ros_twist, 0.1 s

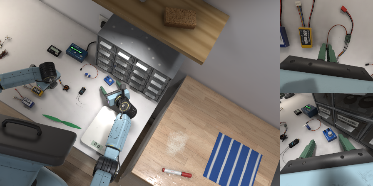R 637 14 24, 48 73 -48, 83 -55 -1, 78. L 469 271 13, 4 12 -99, 98 -18 2, 7. Camera 31 -223 1479, 41 5 -91, 49 -85 17

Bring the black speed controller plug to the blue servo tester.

right_twist: {linear: {x: 0.032, y: 0.047, z: -0.022}, angular: {x: 0.00, y: 0.00, z: 0.00}}
right_gripper: {position: 0.078}
left_twist: {linear: {x: -0.002, y: 0.000, z: 0.004}, angular: {x: 0.00, y: 0.00, z: 0.00}}
left_gripper: {position: 0.000}
